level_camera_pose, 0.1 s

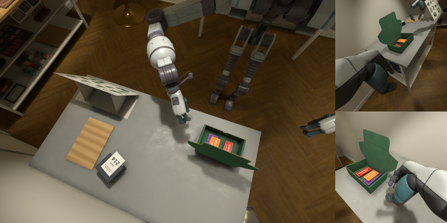R 66 869 336, 37 93 -3, -6 -1 -100, 28, tips 22 34 153, 30 82 155, 6 82 155. L 691 877 260, -12 98 16, 83 1 56, 28, tips 22 -34 153, 30 -82 155, 6 -82 155. Base. Camera 1893, -4 93 38, 100 5 0
R517717334537593497494499400028t500500500i500500500m500500500 L673719315488598516583501556028t500500500i500500500m500500500 B500500500

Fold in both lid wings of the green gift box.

R515717328547587489484496401028 L661719307484597518580502560028
